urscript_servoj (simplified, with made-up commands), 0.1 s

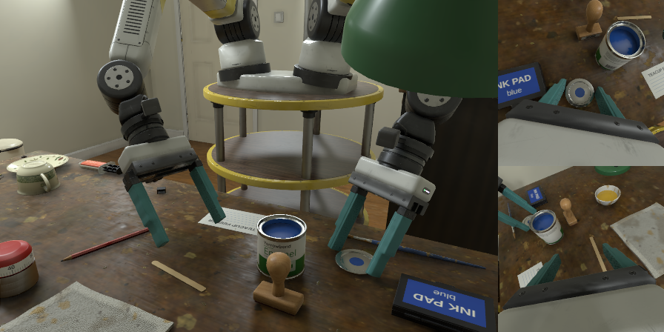R joints -12 68 -2 75 64 34 62, 743 157 782, 20 65 -73, 96 -26 3, 97. L joints 37 53 2 98 59 21 58, 636 386 739, 43 -25 -87, -50 -87 0, 69. Camera 1128 484 1057, -81 -47 -34, -50 87 -1
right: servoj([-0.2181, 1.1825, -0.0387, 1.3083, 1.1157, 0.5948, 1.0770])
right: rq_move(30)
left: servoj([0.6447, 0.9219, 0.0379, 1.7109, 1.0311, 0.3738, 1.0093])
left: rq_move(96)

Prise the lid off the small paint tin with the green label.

right: servoj([-0.3099, 1.2639, -0.2427, 1.0608, 0.9098, 0.8009, 1.3585])
left: servoj([0.6472, 0.9253, 0.0422, 1.7118, 1.0345, 0.3690, 1.0040])
left: rq_move(119)
